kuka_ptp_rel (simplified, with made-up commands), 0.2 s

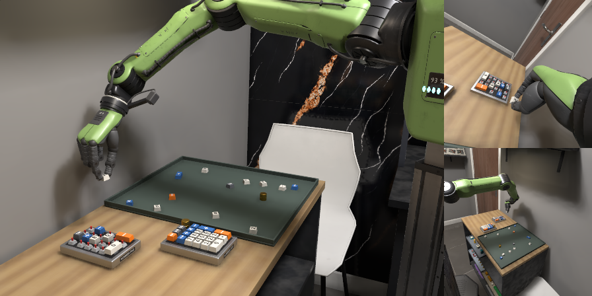R joints -50 109 68 35 96, 461 -569 141, 0 3 -100, 95 30 1, 3, tips 15 33 125, 16 58 126, 7 44 67, -10 41 59. Torso joints 689. Base. Camera 830 326 500, -59 -75 -31, -79 62 1

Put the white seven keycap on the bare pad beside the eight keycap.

PTP_REL {A1 1.47, A2 4.64, A3 3.51, A4 -2.36, A5 1.88}
GRIP(0.0)
